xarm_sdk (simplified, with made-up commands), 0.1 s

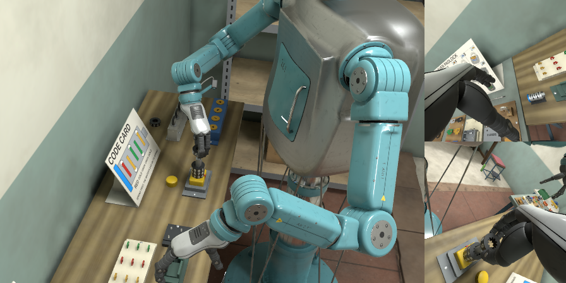R 330 -71 944, 0 0 -100, -6 100 0, 33, tips 15 22 124, 21 70 126, 4 70 125. L 457 396 1029, 0 0 -100, -100 0 0, 96, tips 15 12 123, 21 -106 124, 4 -106 125. Base. Camera 589 965 1833, -21 -75 -63, -97 24 5
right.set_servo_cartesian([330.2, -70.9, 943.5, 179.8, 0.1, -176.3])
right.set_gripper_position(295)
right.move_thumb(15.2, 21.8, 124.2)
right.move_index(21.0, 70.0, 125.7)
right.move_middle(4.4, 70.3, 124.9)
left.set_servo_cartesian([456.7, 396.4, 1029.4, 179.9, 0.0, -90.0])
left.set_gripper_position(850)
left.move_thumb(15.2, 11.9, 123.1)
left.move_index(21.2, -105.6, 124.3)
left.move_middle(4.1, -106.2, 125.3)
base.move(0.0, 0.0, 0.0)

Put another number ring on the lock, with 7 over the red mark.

right.set_servo_cartesian([330.1, -71.1, 939.5, 180.2, -0.1, -177.8])
right.set_gripper_position(163)
right.move_thumb(16.8, 37.7, 121.0)
right.move_index(20.4, 59.1, 123.3)
right.move_middle(4.7, 65.6, 123.4)
left.set_servo_cartesian([456.8, 396.6, 1029.2, 180.0, 0.0, -90.0])
base.move(-0.2, -0.1, 0.0)
